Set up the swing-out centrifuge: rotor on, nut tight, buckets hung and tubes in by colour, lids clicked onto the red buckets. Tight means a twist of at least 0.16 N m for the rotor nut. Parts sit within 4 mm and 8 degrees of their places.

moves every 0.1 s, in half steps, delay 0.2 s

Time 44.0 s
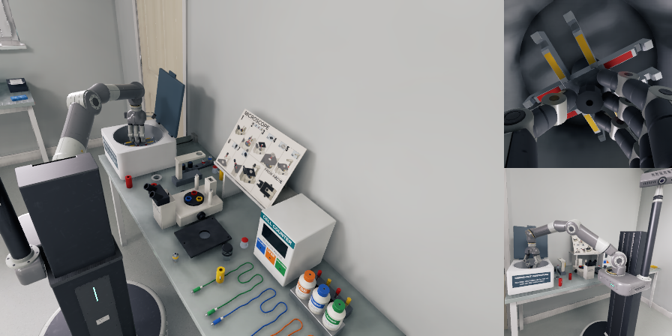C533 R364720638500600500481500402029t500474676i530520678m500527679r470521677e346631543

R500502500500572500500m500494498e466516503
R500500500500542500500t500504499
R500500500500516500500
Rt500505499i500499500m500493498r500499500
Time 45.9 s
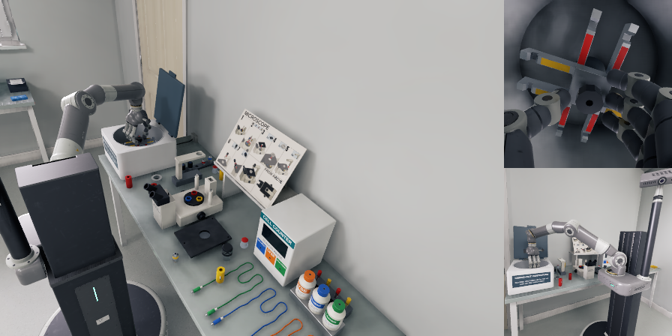C533 R364720638499600500441500419043t500466676i530531678m500532678r470531677e341634543

R498500501500406500500
R498498501500396500500
R498498501500392500500
R498498499500390500500
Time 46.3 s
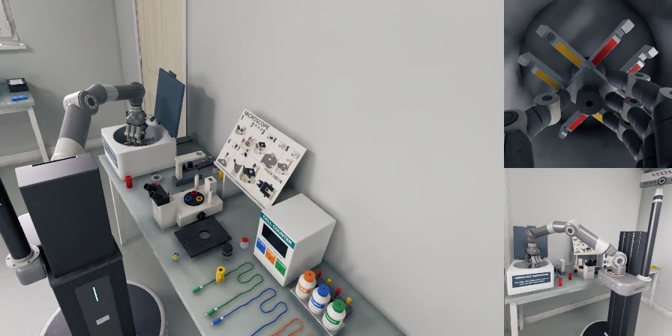C533 R364720638500600499495499400043t500466676i530531678m500532678r470532678e345632543

R498500499500392500500
R499500498501394502500
R500500500501394502500
R500500500500396500500
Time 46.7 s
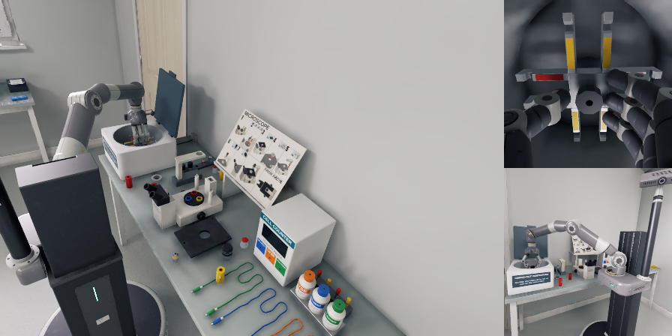C533 R364720637500600499577500437043t500466676i530531678m500532678r470532678e349630542

R498500499500396500500
R499500498500396500500
R501500498500398500500
R499500498500398500500
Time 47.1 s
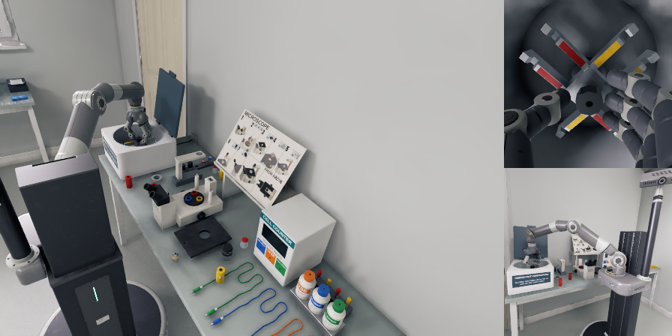C533 R364720637500600500600500502043t500466676i530531678m500532678r470532678e354629542

R499498498501396502500
R499498498501396502500
R504500499500396500500
R502500499500396500500
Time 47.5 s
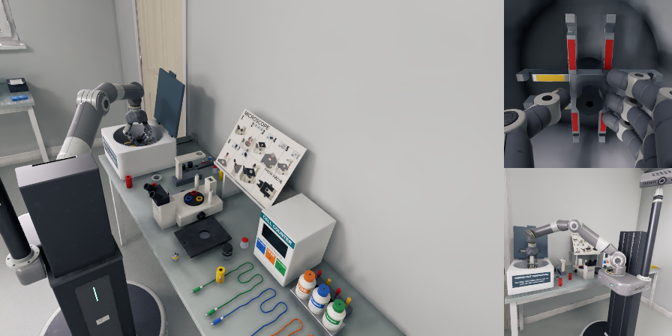C533 R364720637500600500569500572043t500466676i530531678m500532678r470532678e359628541

R500500500500398500500
R502500499500398500500
R502500499500396500500e527504501
R502500499500396500500
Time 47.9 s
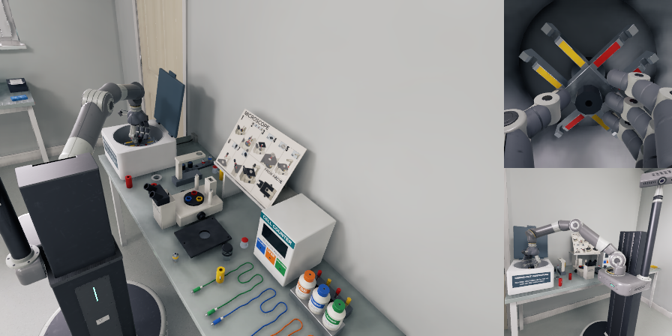C533 R364720637500600500488500599043t500466676i530531678m500532678r470532678e363628540

R502500499500398500500
R500500500500398500500
R501500502500400500500
R501500502500402500500
